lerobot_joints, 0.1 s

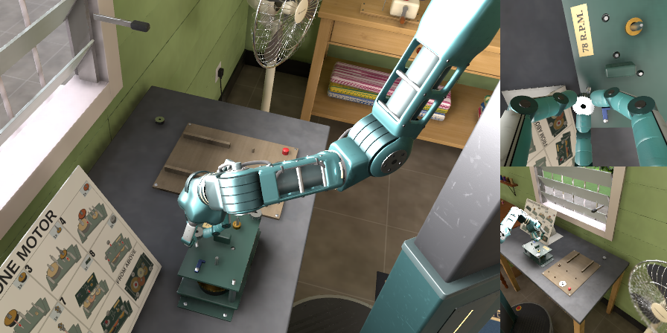R joints -92 11 84 -48 -82 -97, 172 417 124, 15 9 -98, -97 -20 -17, 18, tips 0 -18 151, 16 9 151, -14 8 151. Torso joints 839. Base. Camera -383 618 892, 63 -34 -70, -40 -91 9
{"j1.pos": -91.8, "j2.pos": 10.8, "j3.pos": 84.0, "j4.pos": -48.5, "j5.pos": -82.4, "j6.pos": -97.2, "grip.pos": 12, "thumb_x.pos": 0.0, "thumb_y.pos": -17.7, "thumb_z.pos": 151.2, "index_x.pos": 15.6, "index_y.pos": 9.0, "index_z.pos": 150.6, "middle_x.pos": -14.4, "middle_y.pos": 8.3, "middle_z.pos": 151.1, "t1.pos": 839.1, "forward.pos": 0.0, "left.pos": 0.0, "turn_left.pos": 0.0}

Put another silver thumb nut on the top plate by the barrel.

{"j1.pos": -91.9, "j2.pos": 10.9, "j3.pos": 82.5, "j4.pos": -48.7, "j5.pos": -81.6, "j6.pos": -96.1, "grip.pos": 2, "thumb_x.pos": 0.0, "thumb_y.pos": 0.2, "thumb_z.pos": 142.2, "index_x.pos": -6.4, "index_y.pos": -4.0, "index_z.pos": 136.6, "middle_x.pos": 9.6, "middle_y.pos": -2.7, "middle_z.pos": 136.1, "t1.pos": 839.1, "forward.pos": 0.0, "left.pos": 0.0, "turn_left.pos": 0.0}
